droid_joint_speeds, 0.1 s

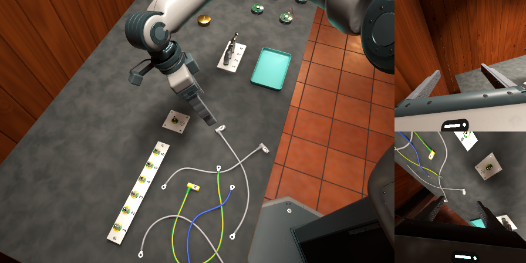R joints 2 77 -16 124 94 -99 -147, 288 -435 143, -41 18 -89, 3 -98 -21, 101. L joints 20 10 -18 126 -136 59 -14, 619 -16 327, 63 -76 -14, -77 -64 -1, 128. Torso joints 801. Camera 402 -55 723, -11 -47 -88, -97 24 0

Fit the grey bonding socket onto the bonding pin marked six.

[0.26, -0.14, -0.64, 0.23, -0.49, -0.22, 0.05, 0.29, 0.00, 0.00, 0.00, 0.00, 0.00, 0.00, 0.00, 0.00, -0.001]
